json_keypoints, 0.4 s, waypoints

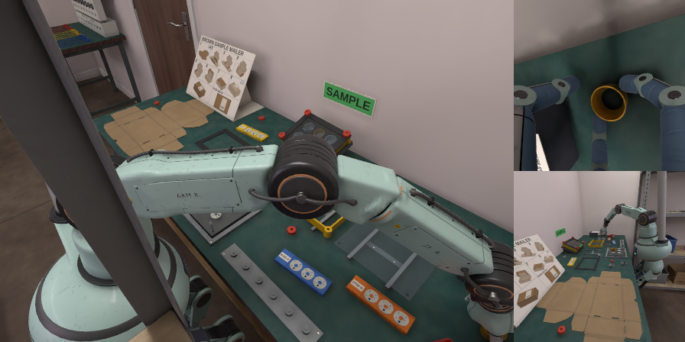R 466 -624 25, 34 -34 -88, -62 62 -48, 50, tips 0 -33 146, 29 16 146, -29 17 146. Base. Camera -64 -493 694, 48 59 -65, 76 -65 -4
{"arm": {"points": [424.4, -583.3, 130.4, 487.3, -646.1, 42.4, 443.7, -602.6, 8.3], "thumb": [0.0, -33.0, 146.0], "index": [29.0, 16.5, 146.2], "middle": [-28.8, 16.7, 146.4]}, "base": [0.0, 0.0, 0.000]}

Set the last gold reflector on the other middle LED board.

{"arm": {"points": [424.6, -583.4, 131.0, 485.6, -644.3, 41.6, 445.7, -604.5, 10.4], "thumb": [0.0, -29.7, 145.9], "index": [23.7, 13.7, 145.1], "middle": [-23.5, 13.8, 145.3]}}
